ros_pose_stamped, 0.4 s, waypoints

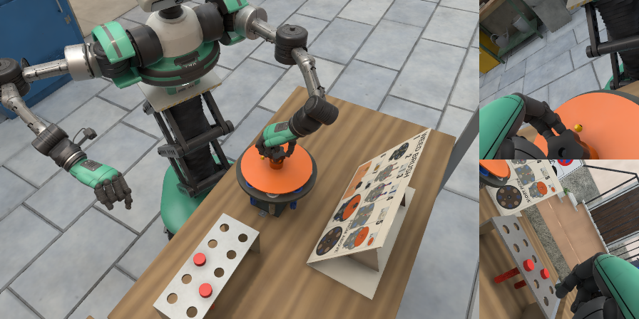R 475 -398 252, 48 -7 -87, 68 66 32, 27, tips 15 18 124, 15 76 125, 7 44 74, -10 40 66, -21 39 60. L 543 44 220, 0 0 -100, 77 64 0, 45, tips 21 -16 124, 22 -78 126, 4 -74 126, -10 -43 56, -22 -42 50. Base. Camera 1066 -374 966, -57 32 -76, 54 84 -5
right_pose: {position: {x: 0.4750, y: -0.3978, z: 0.2519}, orientation: {x: 0.406, y: 0.879, z: 0.070, w: 0.242}}
right_gripper: {position: 0.0267}
right_thumb: {thumb_x: 0.0153, thumb_y: 0.0180, thumb_z: 0.1242}
right_index: {index_x: 0.0152, index_y: 0.0755, index_z: 0.1252}
right_middle: {middle_x: 0.0066, middle_y: 0.0437, middle_z: 0.0737}
right_ring: {ring_x: -0.0096, ring_y: 0.0401, ring_z: 0.0660}
right_little: {little_x: -0.0210, little_y: 0.0387, little_z: 0.0600}
left_pose: {position: {x: 0.5426, y: 0.0438, z: 0.2203}, orientation: {x: -0.427, y: -0.904, z: 0.001, w: 0.001}}
left_gripper: {position: 0.0451}
left_thumb: {thumb_x: 0.0209, thumb_y: -0.0162, thumb_z: 0.1245}
left_index: {index_x: 0.0217, index_y: -0.0781, index_z: 0.1256}
left_middle: {middle_x: 0.0042, middle_y: -0.0743, middle_z: 0.1257}
left_ring: {ring_x: -0.0098, ring_y: -0.0432, ring_z: 0.0557}
left_little: {little_x: -0.0219, little_y: -0.0420, little_z: 0.0504}
base: {forward: 0.0000, left: 0.0000, turn_left: 0.000}

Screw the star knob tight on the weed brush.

right_pose: {position: {x: 0.4749, y: -0.3975, z: 0.2521}, orientation: {x: 0.406, y: 0.879, z: 0.069, w: 0.242}}
right_gripper: {position: 0.0269}
right_thumb: {thumb_x: 0.0151, thumb_y: 0.0178, thumb_z: 0.1242}
right_index: {index_x: 0.0152, index_y: 0.0760, index_z: 0.1252}
right_middle: {middle_x: 0.0067, middle_y: 0.0435, middle_z: 0.0732}
right_ring: {ring_x: -0.0097, ring_y: 0.0401, ring_z: 0.0658}
right_little: {little_x: -0.0207, little_y: 0.0386, little_z: 0.0601}
left_pose: {position: {x: 0.5414, y: 0.0451, z: 0.2203}, orientation: {x: -0.430, y: -0.903, z: 0.000, w: 0.004}}
left_gripper: {position: 0.0614}
left_thumb: {thumb_x: 0.0172, thumb_y: -0.0093, thumb_z: 0.1245}
left_index: {index_x: 0.0228, index_y: -0.0858, index_z: 0.1256}
left_middle: {middle_x: 0.0061, middle_y: -0.0870, middle_z: 0.1248}
left_ring: {ring_x: -0.0098, ring_y: -0.0413, ring_z: 0.0597}
left_little: {little_x: -0.0218, little_y: -0.0410, little_z: 0.0534}
base: {forward: 0.0001, left: -0.0001, turn_left: 0.000}
